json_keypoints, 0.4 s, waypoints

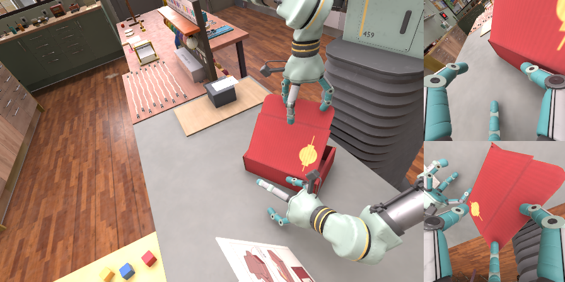R 473 41 234, 10 4 -99, -91 -39 -11, 100, tips 0 -58 146, 50 29 147, -50 29 146. L 633 114 66, 8 -93 -36, -100 -7 -5, 103, tips 0 60 147, 52 -30 147, -51 -30 147. Base. Camera 854 413 650, -22 -70 -68, -85 48 -23
{"right": {"points": [460.9, 35.5, 353.3, 527.5, 64.3, 240.6, 418.3, 17.3, 227.5], "thumb": [0.0, -58.1, 146.4], "index": [50.2, 28.6, 146.9], "middle": [-49.8, 29.0, 146.2]}, "left": {"points": [623.4, 225.3, 109.4, 571.5, 109.7, 63.0, 694.4, 117.8, 69.1], "thumb": [0.0, 60.1, 146.6], "index": [51.8, -29.9, 146.7], "middle": [-51.2, -29.5, 146.8]}, "base": [0.0, 0.0, 0.000]}

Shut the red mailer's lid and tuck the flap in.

{"right": {"points": [397.5, 8.3, 252.7, 470.9, 40.4, 145.0, 362.1, -6.5, 124.1], "thumb": [0.0, -57.6, 147.2], "index": [50.2, 30.0, 145.9], "middle": [-49.9, 29.3, 146.1]}, "left": {"points": [623.3, 225.2, 109.4, 571.2, 109.6, 62.9, 694.6, 117.8, 69.1], "thumb": [0.0, 59.6, 146.5], "index": [51.6, -29.9, 146.6], "middle": [-51.5, -29.7, 146.7]}, "base": [-0.1, 0.1, 0.000]}
